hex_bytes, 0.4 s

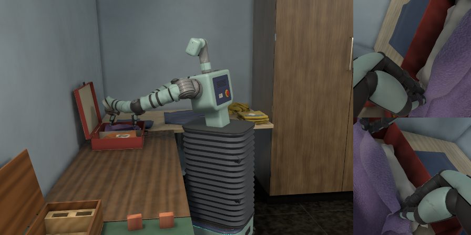R -317 556 2171, -15 98 -9, -57 -1 82, 0, tips 13 33 105, 18 41 105, 4 41 106. L -479 545 2169, -25 97 4, -13 1 -99, 0, tips 12 -27 103, 17 -34 103, 4 -36 104. Base. Camera 625, -1 23 97, 100 3 0

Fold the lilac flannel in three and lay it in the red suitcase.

8097B58C574D7FA807FFF80080080080080080080080080084D8818E08AD8047F0FFF800800800800800800800800800800800800
